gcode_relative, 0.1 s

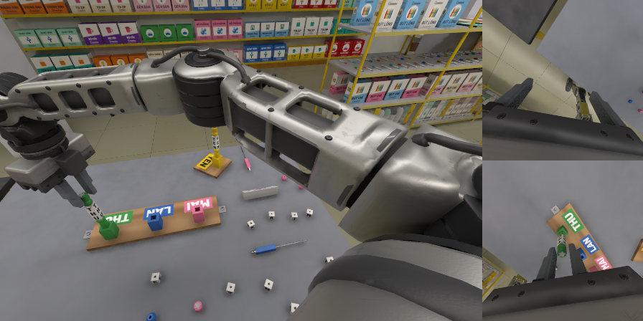R 528 26 166, -1 0 -100, 63 -78 0, 24. L 385 371 202, 0 0 -100, 0 -100 0, 110. Base. Camera 106 -53 498, 59 -48 -65, -63 -78 0

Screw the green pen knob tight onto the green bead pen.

T1 G91 G1 X0.0 Y0.0 Z0.0 A0.2 B-0.2 C11.4 S24.4
